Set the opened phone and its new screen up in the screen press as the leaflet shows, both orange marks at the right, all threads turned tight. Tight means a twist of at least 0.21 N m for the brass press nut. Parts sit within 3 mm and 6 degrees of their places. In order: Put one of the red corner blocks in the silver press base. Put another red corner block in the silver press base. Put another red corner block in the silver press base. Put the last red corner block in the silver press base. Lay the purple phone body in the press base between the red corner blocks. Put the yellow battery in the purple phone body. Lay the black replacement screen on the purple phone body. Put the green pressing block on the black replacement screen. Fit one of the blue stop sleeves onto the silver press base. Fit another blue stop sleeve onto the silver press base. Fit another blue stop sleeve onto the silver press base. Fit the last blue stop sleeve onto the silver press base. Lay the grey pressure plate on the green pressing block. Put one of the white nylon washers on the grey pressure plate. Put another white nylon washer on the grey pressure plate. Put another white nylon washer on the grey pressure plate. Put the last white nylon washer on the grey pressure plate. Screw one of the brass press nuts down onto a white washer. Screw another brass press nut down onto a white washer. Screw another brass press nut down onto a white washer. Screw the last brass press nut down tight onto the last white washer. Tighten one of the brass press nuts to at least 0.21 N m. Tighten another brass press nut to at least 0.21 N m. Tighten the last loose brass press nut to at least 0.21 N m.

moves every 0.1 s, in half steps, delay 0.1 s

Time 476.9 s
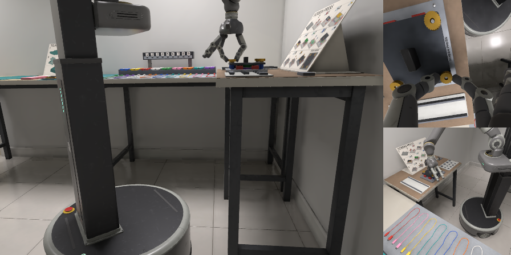C515 R544501579500600500408500538026t500472675i530624657m500521677r470624657e496362528

R500500500500556500500t500522492i500493506m500469485r500492506
R500500500500556500500t500522492i500490508m500468485r500492506
R500500500500556500500i500494505r500492506
R500498500500556500500i500496503r500492505
R500498500500558500500i500497502r500492505
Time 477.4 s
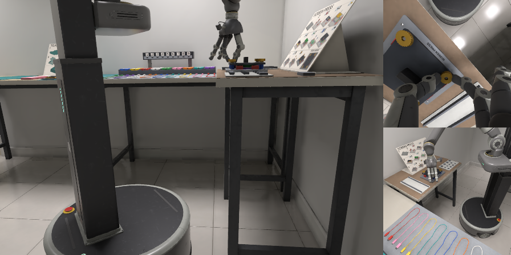C515 R545501579500600500442500581023t500474675i530611668m500520677r470612667e494361532

R500500500500558500500r500492505
R500498500500556500500i500498501r500492505
R498498500500556500500i500498501r500492505
R498500500500556500500i500497501r500492504
R498498500500558500500i500496502
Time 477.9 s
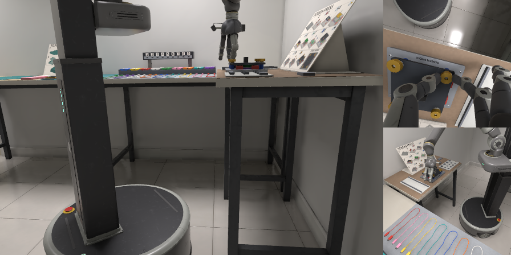C515 R545501579500600500494500600023t500474675i530607671m500520677r470600674e491360537

R498498500500558500500i500495503
R498500500500556500500i500494503r500498501
R498498500500556500500
R498498500500558500500
R498500502500558500500i500496501
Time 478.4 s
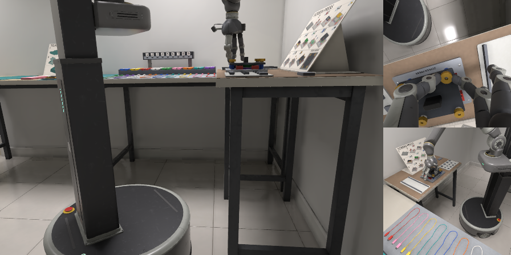C515 R545501579500600500548500588023t500474675i530599675m500520677r470595676e488360541

R498498502500556500500
R498498500500558500500i500497501
R498500500500554500500
R498500502500532500500
R500498498500512500500
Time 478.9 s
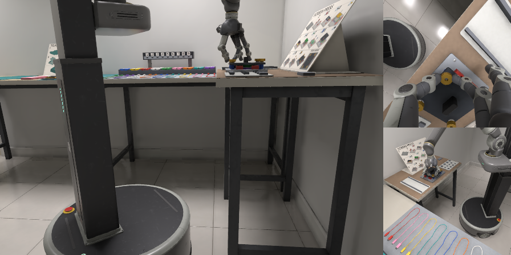C515 R545501580500600500585499553022t500475675i530595676m500520677r470595676e484360546

hold
hold
R500500500
hold
hold
hold
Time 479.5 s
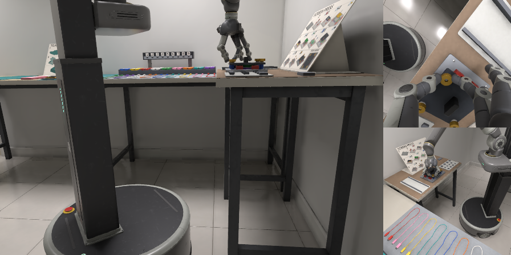C515 R545501580500600501586499551022t500475675i530595676m500520677r470595676e484360547

R500500500
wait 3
Rt500519492m500470486
Rt500509497m500485495
Rt500499500m500500501
Rt500498500m500501500
Rt500498500m500502500
Rt500497500m500503499
Rt500495500i500510495m500507500r500510495
Rt500495500i500517491m500507500r500517491
Rt500498500i500517490r500519489
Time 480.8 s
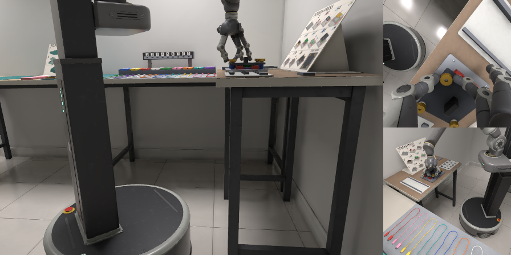C515 R545501580500600500586499551033t500469675i530600674m500526678r470600674e484360547

Ri500516489r500516489
Ri500513491r500511491
R500500498i500509493r500509492
R502498494i500506495r500506494
R502498494500494500500r500504497
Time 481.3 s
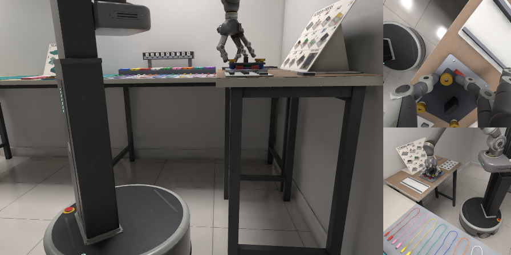C515 R545501580500600500586499551038t500468675i530622660m500530678r470621659e484360547

R502500498500488500500i500505496
R500500500498468500500
R500500502498442500500
R498500500500428500500i500501499
R498500500500424500500
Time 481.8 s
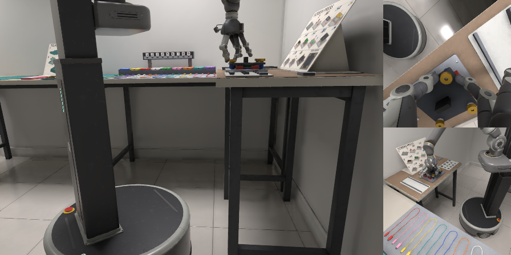C515 R545501579500600500564500577038t500468675i530625657m500530678r470624657e486360545

R500500500500444500500r500500499
hold
R500500500500496502500r500501499
hold
hold
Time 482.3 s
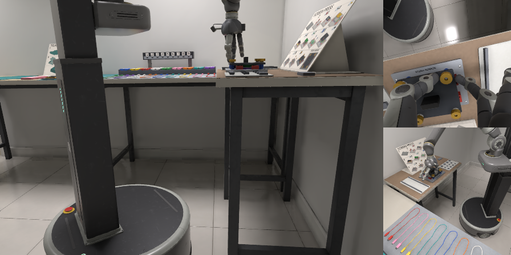C515 R545501579500600500536500593038t500468675i530625657m500530678r470625656e488360541

hold
R500500498500502498500
hold
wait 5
Rt500504500m500496500
hold
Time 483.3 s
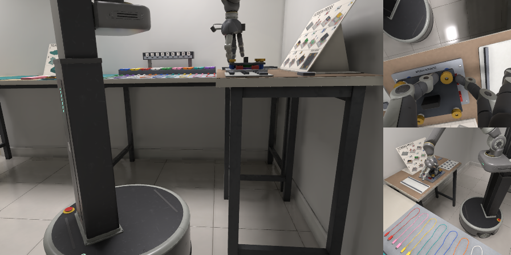C515 R545501579501600500537500593038t500468675i530625657m500530678r470625657e488360541

R500500498500502500500m500496500
Rt500504500m500496500
R500500500500502500500m500496500
R500500500500504500500t500504500m500496500
R500500500500518500500t500502500m500495499r500499501
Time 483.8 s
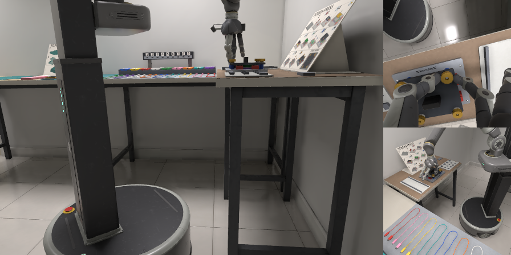C515 R545501579501600500538500592028t500473675i530625657m500524678r470625657e488360541

R500500500500534500500t500511496i500496504m500482493r500494505
R500500500500540500500t500519493i500493506m500470487r500493506
R500500500500542500500t500521491i500493506m500468485r500492506
R500498500500542500500t500522491i500492506m500468485r500492506
R500498500500542500500i500492506r500492506
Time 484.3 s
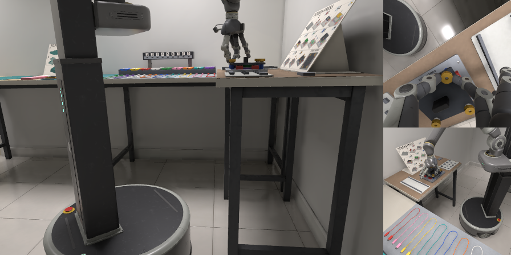C515 R545501579501600500567500574023t500475675i530618663m500521677r470617663e486360544

R500498500500542500500t500521492i500492506r500492505
R500498500500538500500i500492505r500492505
R500500500500524500500i500492505r500492505
Rm500469486r500492505
Ri500494504r500492505
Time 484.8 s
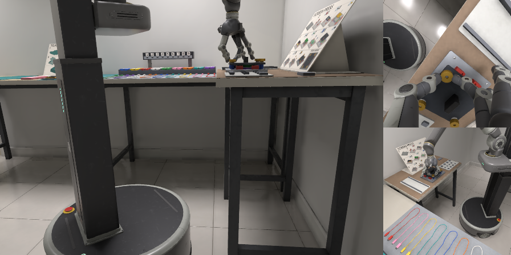C515 R546501578501600500586500551022t500475675i530606671m500521677r470605671e484360546

Ri500495503r500493504
Rt500516494i500497501m500476490r500497501
R498498506t500506498i500501499m500492497r500502499
Rt500499500i500504498m500501500r500505498
R498496506t500498500m500502500r500504498
R498492504t500497500m500503500
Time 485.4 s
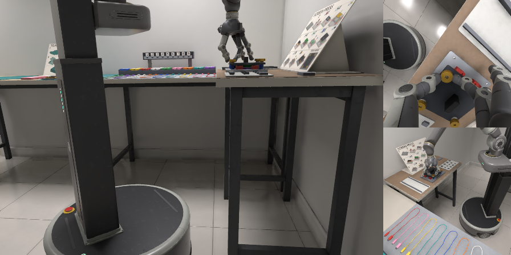C515 R546501578501600500586500551025t500474675i530603673m500522677r470601674e484360547

R500478502t500497500m500503500
R504464494
R526458470500502500500i500508494m500504500r500509494
R550462443t500499500i500511492r500516490
R567478426t500499500i500513491r500516489
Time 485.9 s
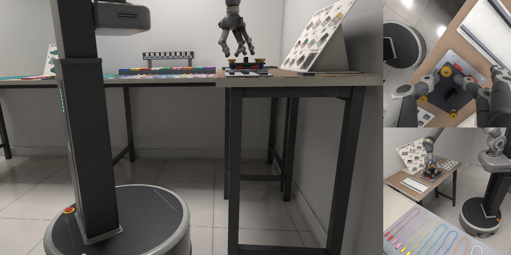C515 R548493576501600500586499551033t500470675i530606671m500526677r470604672e482357544

R576492417500502500500i500513490m500502501r500513490
R576502415
R574508417500502500500t500499501i500505496r500505496
R563520428500502500500i500505496r500505496
R550536445500502500500t500499500r500505496
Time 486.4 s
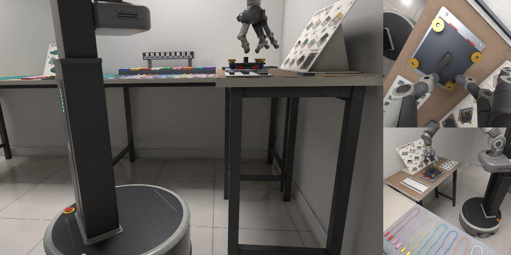C515 R568491554500600500587500549037t500469676i530621660m500530678r470619662e493361534

R526542472i500501499
R509540491i500501499r500502498
R500522500i500502498
hold
Rr500503497
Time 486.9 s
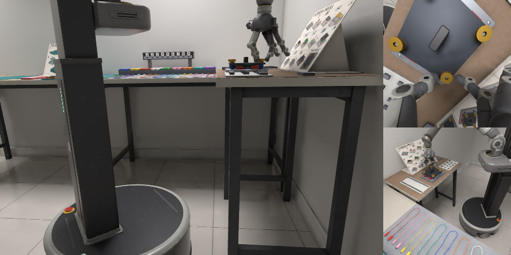C515 R575501546500600500588500548038t500468676i530623659m500530678r470622659e500368531

R500500502
hold
R500500500
hold
hold
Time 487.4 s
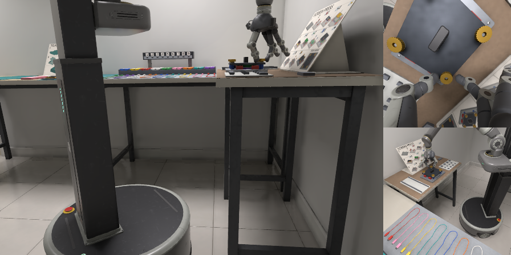C515 R575501546500600500588500548038t500468676i530623659m500530678r470622659e500368531

Rt500504500i500502498m500495500r500503498
hold
R500500500500502500500t500504500m500495500
Rt500504500m500495500
R500500498500502500500t500504500m500495500
R500500498500504500500t500499500m500495500
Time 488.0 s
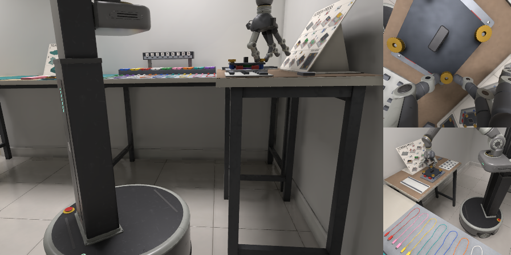C515 R575501546500600500588500548029t500472676i530622659m500524678r470624657e500368531

R500500500500518500500t500504499i500502498m500493498r500499501
R500500500500534500500t500512496i500499501m500480492r500494505
R498500498500546500500t500521492i500495504m500469485r500493506
R498500498500552500500t500522491i500492506m500467484r500492506
R500500498500554500500t500522491i500491507m500467484r500492506
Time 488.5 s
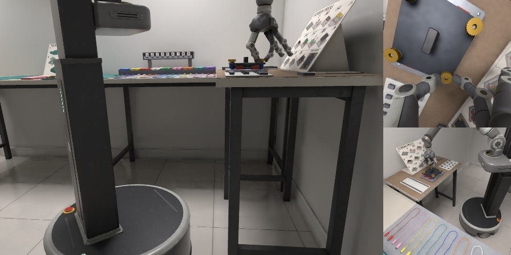C515 R575501546500600500597500525023t500474675i530620661m500521678r470620661e500368534

R500498500500554500500i500492506r500492506
R500498500500554500500i500492505r500492505
R500498500500554500500i500495503r500492505
R500498500500554500500i500496503r500492505
R500500500500554500500i500494503r500492505
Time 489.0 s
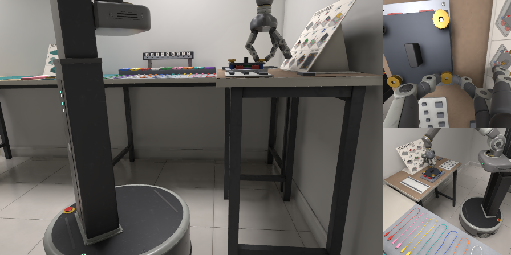C515 R575501546500600500596500473023t500475675i530607670m500521678r470608669e498369539

R500500498500556500500i500496502r500492504
R500498498500556500500i500501499r500493504
R500500500500554500500r500494503
R500500500500554500500
R498500498500556500500
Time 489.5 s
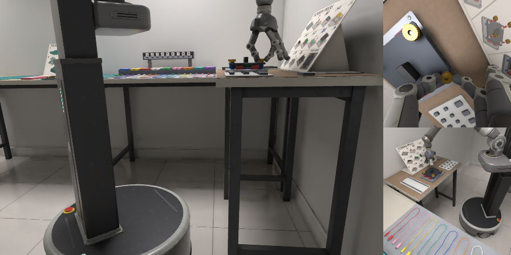C515 R575501546500600500570500429023t500475675i530601674m500521678r470597675e496371545

R494500496500552502500e492510526
R494500496500532502500
R498500498500510500500
hold
hold
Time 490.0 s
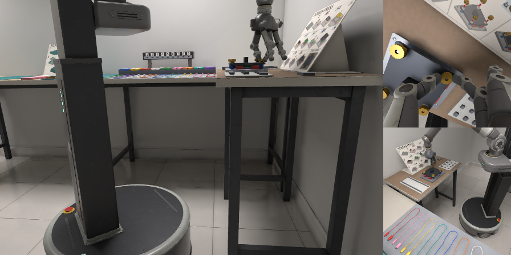C515 R575501546500600500541500409023t500475675i530603674m500521678r470595676e495373550

R498500498500508500500
R498500498500518500500
R498500498500528500500
R498500498500538500500
R498500498500542502500
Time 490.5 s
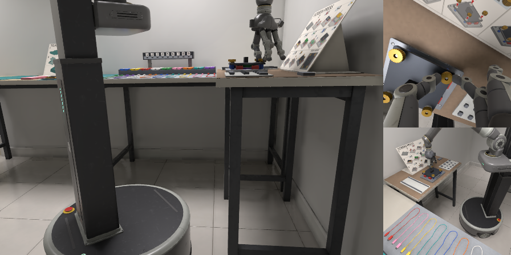C515 R575501546501600500530500405023t500475675i530603674m500521678r470595676e495373551

R494500498500538502500
R492500499500524500500
hold
hold
hold
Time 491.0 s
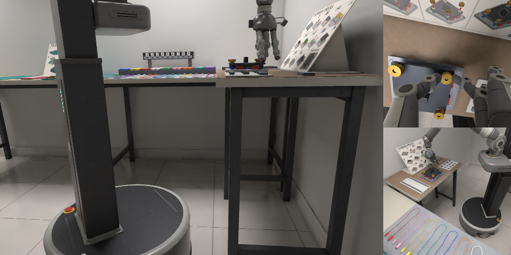C515 R575501546501600500504500400022t500475675i530603674m500520678r470595676e494375554

R496500500t500511496i500503498m500482493
Rt500499500i500501500m500499500
R496498500t500498500m500501500
R496494500t500498500m500503500
R494478502t500497500i500501500m500503500
R490462505t500492500i500506496m500510500r500508496
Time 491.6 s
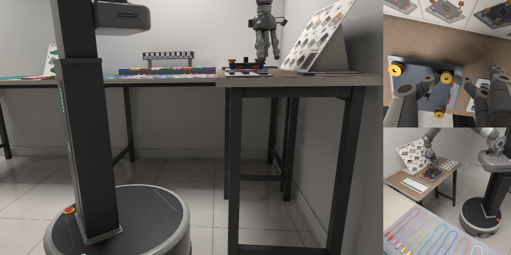C515 R574500546500600500504500400027t500472675i530603674m500523678r470595676e493374554

R467448520t500484500i500512492m500517500r500517491
R442440534t500488500i500516488r500519489
R425438547i500514490r500516489
R416440551i500507495r500511492
R416442551500500502500i500505496r500510492
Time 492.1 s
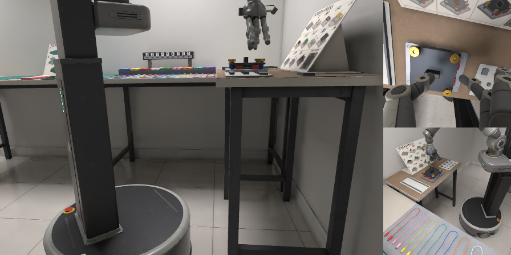C515 R563486553501600500504500400057t500459675i530616664m500539678r470614666e480362555

R421446547i500505495
R439460536
R462476526i500505496r500502498
R483488513i500503497r500501499
hold
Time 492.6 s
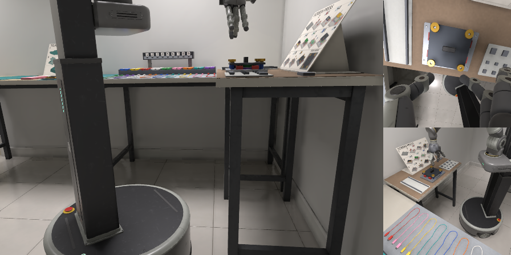C515 R544473563501600500504500400059t500458675i530619662m500540678r470624658e462351553

Ri500505496r500502498
Rt500499501i500503497
hold
Ri500505496
hold
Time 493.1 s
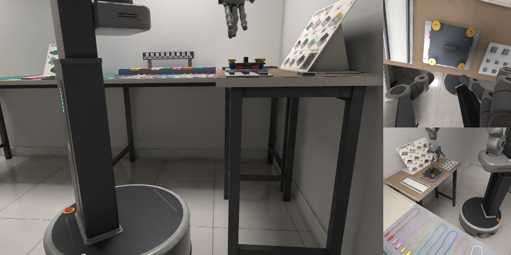C515 R544473564500600500504500400060t500457676i530618663m500540678r470623659e461351553

hold
Ri500505496
hold
Ri500502498
hold
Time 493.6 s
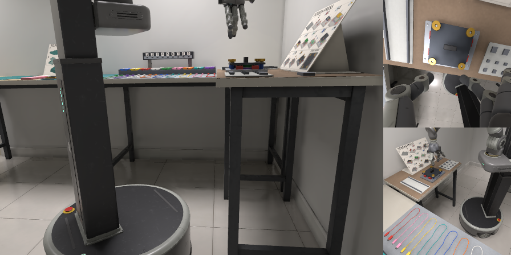C515 R544473564500600500504500400060t500457676i530624658m500540678r470623659e461351553

hold
hold
hold
hold
hold
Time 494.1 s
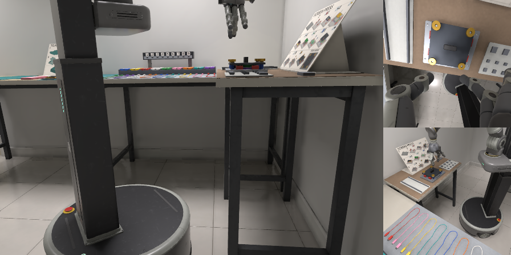C515 R544473564500600500504500400060t500457676i530625657m500540678r470623659e461351553

hold
hold
hold
hold
hold
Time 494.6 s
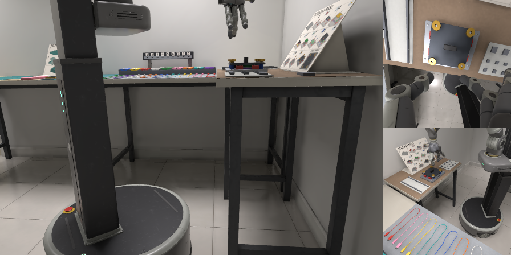C515 R544473564500600500504500400060t500457676i530625657m500540678r470623659e461351553

done
